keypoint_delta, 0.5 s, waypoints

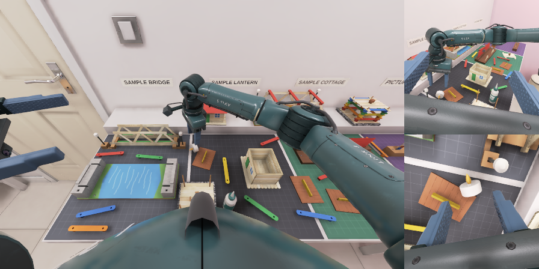R -33 423 400, -3 100 -1, -43 0 90, 57. L -227 152 168, 89 7 44, 43 12 -89, 110. Base. Head 0 46. Camera 515, 0 72 69, 100 0 0

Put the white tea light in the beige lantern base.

R501565497495501508499501490 L500500500 B500500500
